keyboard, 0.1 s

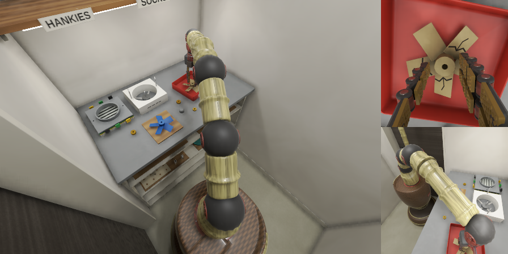R 15 659 871, 0 100 1, 87 0 -49, 46. Base. Camera 1513, 0 80 59, 100 0 0

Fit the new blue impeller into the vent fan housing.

> a4 r9 s7
